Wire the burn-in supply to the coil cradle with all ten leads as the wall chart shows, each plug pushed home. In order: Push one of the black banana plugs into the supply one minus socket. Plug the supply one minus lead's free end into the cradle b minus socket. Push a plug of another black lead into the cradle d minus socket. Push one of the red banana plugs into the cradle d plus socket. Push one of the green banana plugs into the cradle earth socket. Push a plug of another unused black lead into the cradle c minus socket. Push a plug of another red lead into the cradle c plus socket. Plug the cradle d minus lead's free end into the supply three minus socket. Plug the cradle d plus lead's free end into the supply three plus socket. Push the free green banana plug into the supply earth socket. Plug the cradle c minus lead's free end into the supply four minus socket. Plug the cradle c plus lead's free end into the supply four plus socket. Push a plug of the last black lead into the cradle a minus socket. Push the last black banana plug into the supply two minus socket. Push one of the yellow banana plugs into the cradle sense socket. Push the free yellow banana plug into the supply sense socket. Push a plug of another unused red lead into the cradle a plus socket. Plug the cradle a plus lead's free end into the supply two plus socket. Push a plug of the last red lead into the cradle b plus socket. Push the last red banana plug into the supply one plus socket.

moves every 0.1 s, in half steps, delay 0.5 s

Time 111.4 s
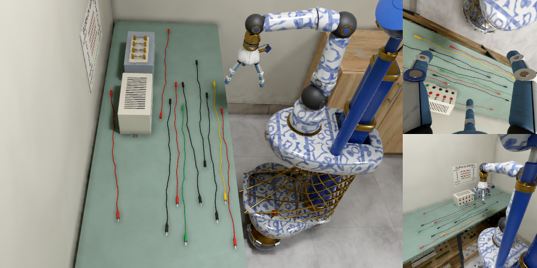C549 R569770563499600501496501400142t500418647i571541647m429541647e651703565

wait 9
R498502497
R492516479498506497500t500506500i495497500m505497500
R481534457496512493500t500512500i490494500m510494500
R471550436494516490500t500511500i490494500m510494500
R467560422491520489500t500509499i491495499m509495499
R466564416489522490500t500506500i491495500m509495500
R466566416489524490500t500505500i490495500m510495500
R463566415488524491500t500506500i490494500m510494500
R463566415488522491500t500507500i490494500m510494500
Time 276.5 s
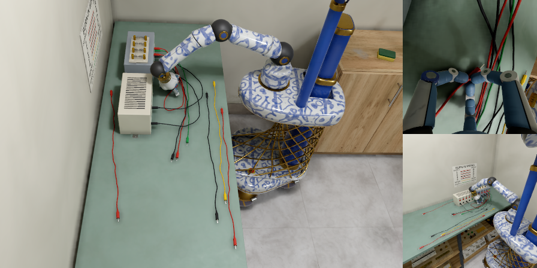C549 R495848621527585546596474493007t500488631i510505630m491506631e544752613

R493442488i499499500
R494442487i500500501
R495462491
R498486497t500502499m503498498
Rt500503499i499499500m503497498
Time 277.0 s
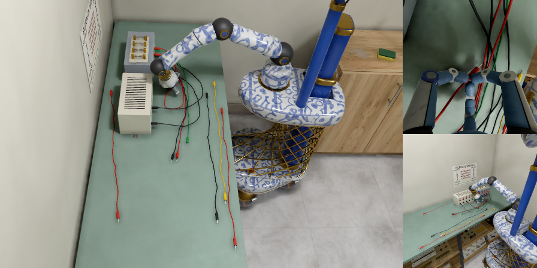C549 R494842620527585546596474493006t500488632i508505630m490506631e546749613

Rt500503498i498499498m504497497
hold
Rt500504498i497499499
Ri498499500m505496497
R502498499497508502500
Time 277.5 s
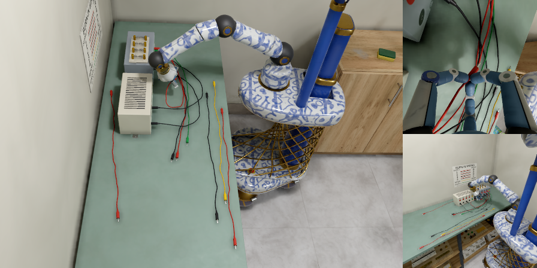C549 R493832618526585546596474493006t500489632i508505631m490506631e547746613

R501494497490522506500i499499500m504497498
R500490496487532510500
R499488494486536511500
R500488493486536511500
R501490495488536512500
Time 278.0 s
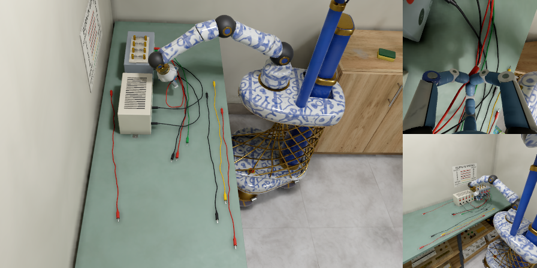C549 R493832618527585546596474492003t500490632i506504630m491506632e547746613

R501490495489538513500
R501490495489536513500
R501490495491536512500t500504498i498499499m505496497
R501490495492536514500m504497497
R500490493493538516500
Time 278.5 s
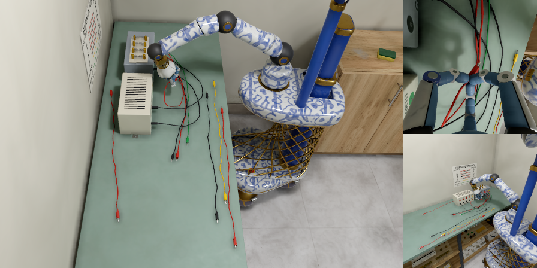C549 R493830616529591529593480469003t500490632i506504630m491506632e548743618

R503488493495538515500m505496497
R502490492496536512500
R502490492497536514500
R502492492498538513500
R504490491498538513500
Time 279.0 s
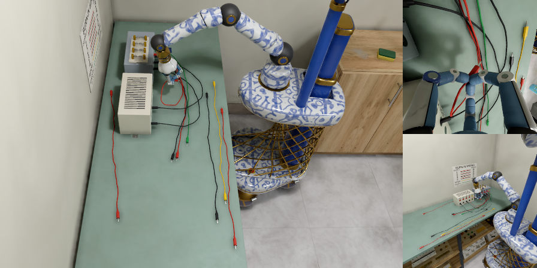C549 R493828614524596511580487441002t500490632i506503630m492506632e552737623

R501492490500538512500
R501492490500538512500
R503492489502538511500
R503492489503538510500t500505497i497498498m506495495
R503492489502538508500i496498498
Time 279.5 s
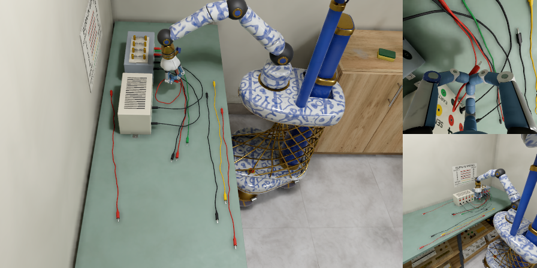C549 R494826611514599501556493418002t500490632i506503630m492506633e558730624

R501492490502538508500t500506497m507495495e516488476
R502494487503538505500
R501494486503538505500i496497497
R500494488503540505500
R501494490504540502500
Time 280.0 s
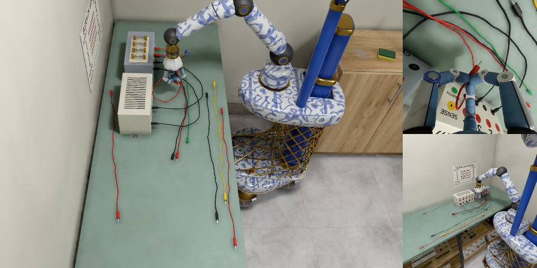C549 R494824608503600499524499403002t500490632i506503630m492506633e564724621

R502494487503540501500
R502496487500538500500
R502496487500538500500
R502496487499540498500
R500496488499540498500
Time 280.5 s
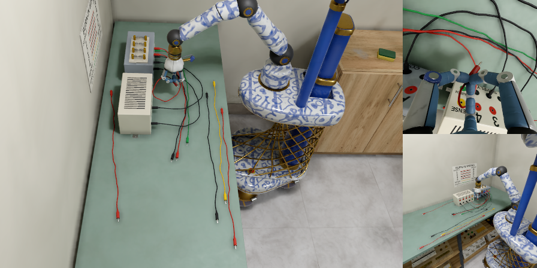C549 R494822605497600501488501401002t500491633i505503630m492506633e567722616

R500496488496540498500
R502496487495538499500
R500496488495538499500
R500496488492538498500
R500498488492538498500
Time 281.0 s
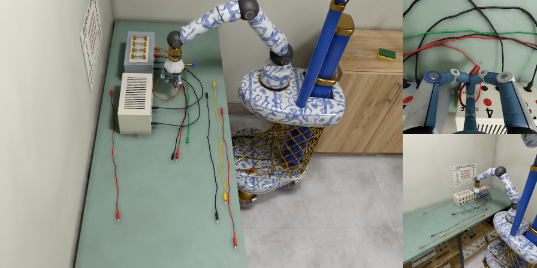C549 R495821602498600503453502412001t500491633i505503630m492506633e568722612

R500498488490538499500
R502498487488538500500
R501498490488538500500
R501498490487538501500
R501498490485538502500
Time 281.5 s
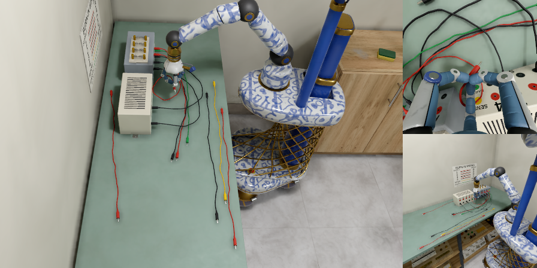C549 R495820599500600498425499434001t500491633i505503630m492506633e567723610

R503498489486536504500
R503498489486536504500i496498498
R503500489485536507500t500505497i497498499m506495496
R501500490485536507500t500504497m505495496
R503500489486536508500t500505497i497498498m506495495
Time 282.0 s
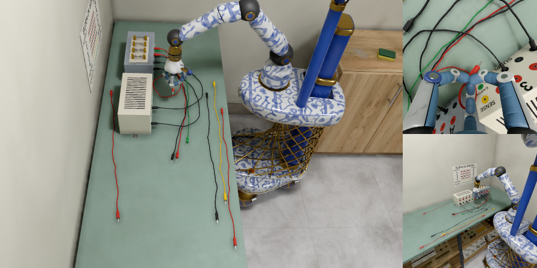C549 R495820595498599488407494465001t500491633i505503630m492506633e569722611

R504500491485536509500i497498498
R504498491486536511500
R503500489487534513500
R504500488487534513500
R504500488486534515500
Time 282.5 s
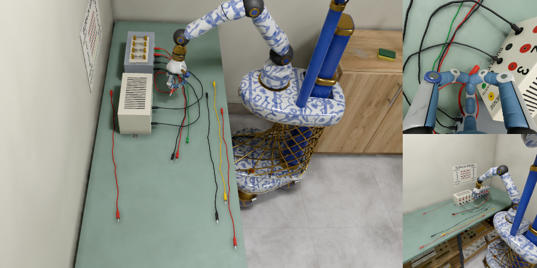C549 R495820592486596477401486503001t500491633i505503631m492506633e574717613

R504500488487534517500
R503500489489534516500t500506496i496498497m507494494
R503500489490534518500t500505497i497498498m506495495
R502500487491534520500
R503504489492534519500
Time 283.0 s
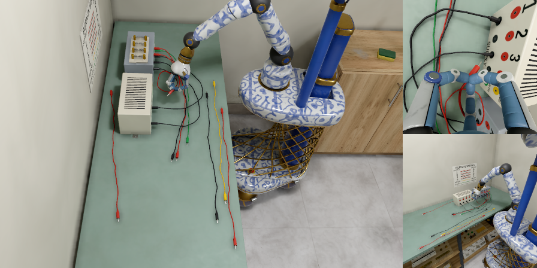C549 R495820589469591472408479533001t500491633i505503631m492506633e579714614

R503504489494534517500m507495495
R501500490495534519500t500506496i496497497m507494494
R501498486496532521500i496498498m507495495
R499500482496532521500t500505496i497498498m506495495
R491506477498524515500i496498498m507495495
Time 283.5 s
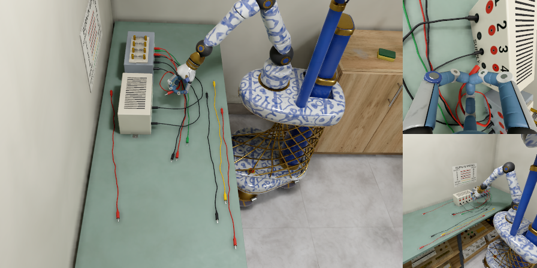C549 R495820585445580477430470565001t500491633i505503631m492506633e583711620

R478514467501512509500t500506496i496497497m508494494
R466520467m507494494
R458524476t500505497i497498498m506495495
R463518489t500506496i496497497m507494494
Ri495497497m508494494
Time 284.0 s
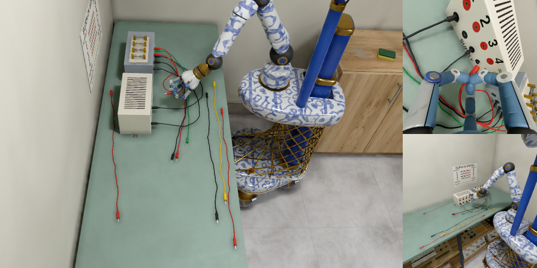C549 R495820583428569492456464582001t500491633i505503631m492506634e578713622

R497500499i496497497m507494494
Rt500505497i497498498m506495495
hold
R498500501499500498500
R491500501500508493500
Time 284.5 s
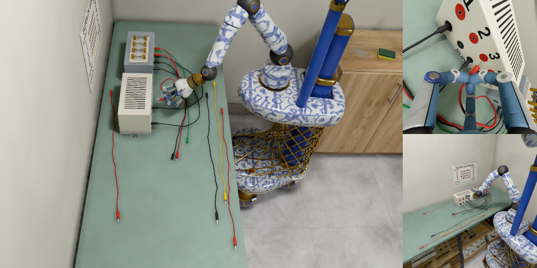C549 R486825577426567496462462584001t500491633i505503631m492506634e568721617

R485500498501514486500
R483500494502512487500
R485500498500506493500
R488500500
R488498500
